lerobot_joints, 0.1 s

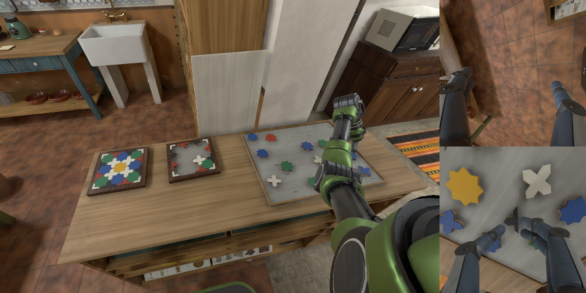R joints 38 51 55 -41 -108 -92, 550 -669 860, 2 1 -100, 74 67 2, 24, tips 0 -21 146, 12 20 147, -12 20 147. L joints 73 -20 119 0 -112 -1, 166 491 651, 13 42 -90, -27 -85 -44, 126, tips 0 75 145, 12 -74 147, -12 -74 146. Torso joints 494. Base. Head -12 47. Camera 111 -19 1499, 66 -14 -73, -21 -98 0
{"right_j1.pos": 37.8, "right_j2.pos": 51.1, "right_j3.pos": 54.6, "right_j4.pos": -40.6, "right_j5.pos": -108.3, "right_j6.pos": -92.2, "right_grip.pos": 19, "right_thumb_x.pos": 0.0, "right_thumb_y.pos": -21.0, "right_thumb_z.pos": 145.7, "right_index_x.pos": 11.5, "right_index_y.pos": 19.5, "right_index_z.pos": 146.6, "right_middle_x.pos": -11.5, "right_middle_y.pos": 19.9, "right_middle_z.pos": 146.7, "left_j1.pos": 72.8, "left_j2.pos": -20.5, "left_j3.pos": 118.5, "left_j4.pos": 0.0, "left_j5.pos": -111.8, "left_j6.pos": -0.6, "left_grip.pos": 100, "left_thumb_x.pos": 0.0, "left_thumb_y.pos": 75.0, "left_thumb_z.pos": 145.1, "left_index_x.pos": 11.5, "left_index_y.pos": -74.1, "left_index_z.pos": 146.8, "left_middle_x.pos": -11.5, "left_middle_y.pos": -73.8, "left_middle_z.pos": 146.5, "t1.pos": 494.0, "forward.pos": 0.0, "left.pos": 0.0, "turn_left.pos": 0.0, "pan.pos": -12.0, "tilt.pos": 47.1}

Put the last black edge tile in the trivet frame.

{"right_j1.pos": 38.1, "right_j2.pos": 51.4, "right_j3.pos": 53.8, "right_j4.pos": -40.8, "right_j5.pos": -108.3, "right_j6.pos": -91.3, "right_grip.pos": 19, "right_thumb_x.pos": 0.0, "right_thumb_y.pos": -21.3, "right_thumb_z.pos": 145.6, "right_index_x.pos": 11.5, "right_index_y.pos": 19.6, "right_index_z.pos": 146.6, "right_middle_x.pos": -11.5, "right_middle_y.pos": 19.3, "right_middle_z.pos": 146.8, "left_j1.pos": 72.8, "left_j2.pos": -20.5, "left_j3.pos": 118.5, "left_j4.pos": 0.0, "left_j5.pos": -111.8, "left_j6.pos": -0.5, "left_grip.pos": 100, "left_thumb_x.pos": 0.0, "left_thumb_y.pos": 75.2, "left_thumb_z.pos": 145.0, "left_index_x.pos": 11.5, "left_index_y.pos": -73.9, "left_index_z.pos": 146.1, "left_middle_x.pos": -11.5, "left_middle_y.pos": -73.9, "left_middle_z.pos": 146.2, "t1.pos": 493.9, "forward.pos": 0.0, "left.pos": 0.0, "turn_left.pos": 0.0, "pan.pos": -12.0, "tilt.pos": 47.1}
